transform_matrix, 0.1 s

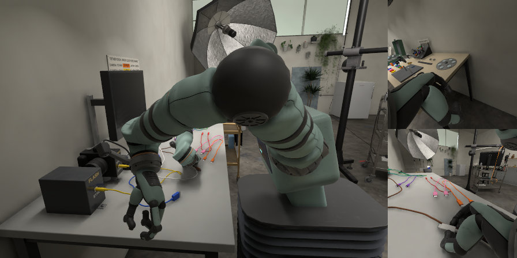R 425 -175 -1, 43 -51 -74, -77 -64 0, 7, tips 15 23 91, 15 48 92, 5 37 62. L 440 410 142, 29 41 -87, 82 -57 0, 13, tips 14 -22 90, 14 -57 92, 5 -37 62. Base. Camera 301 703 423, 10 -96 -27, -99 -10 -2
right matrix: 0.477 -0.766 0.431 0.425 -0.568 -0.643 -0.514 -0.175 0.671 0.001 -0.742 -0.001; gripper: 0.007; thumb: 0.015 0.023 0.091; index: 0.015 0.048 0.092; middle: 0.005 0.037 0.062
left matrix: 0.494 0.821 0.285 0.440 0.712 -0.570 0.409 0.410 0.499 0.001 -0.867 0.142; gripper: 0.013; thumb: 0.014 -0.022 0.090; index: 0.014 -0.057 0.092; middle: 0.005 -0.037 0.062
base: 0.000 0.000 0.000

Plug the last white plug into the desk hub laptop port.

right matrix: 0.477 -0.765 0.432 0.426 -0.568 -0.643 -0.513 -0.175 0.671 -0.001 -0.742 -0.003; gripper: 0.004; thumb: 0.014 0.023 0.091; index: 0.016 0.043 0.092
